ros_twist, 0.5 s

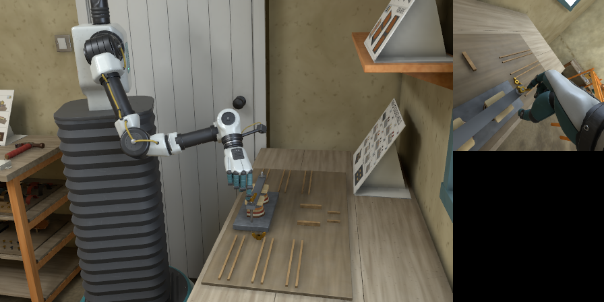R 430 -502 923, 0 0 -100, 12 -99 0, 33, tips 14 14 125, 16 81 125, 7 43 74, -10 40 66, -21 39 60. Base. Camera 261 -1741 1486, 9 94 -32, 99 -11 -4

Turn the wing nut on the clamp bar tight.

twist: {linear: {x: 0.047, y: 0.051, z: 0.000}, angular: {x: -0.01, y: 0.00, z: 0.26}}
gripper: {position: 0.032}
thumb: {thumb_x: 0.000, thumb_y: 0.000, thumb_z: 0.000}
index: {index_x: -0.002, index_y: -0.004, index_z: 0.000}
middle: {middle_x: 0.000, middle_y: 0.000, middle_z: 0.000}
ring: {ring_x: 0.000, ring_y: 0.000, ring_z: 0.000}
little: {little_x: 0.000, little_y: 0.000, little_z: 0.000}
cmd_vel: {linear: {x: 0.000, y: 0.000}, angular: {z: -0.002}}
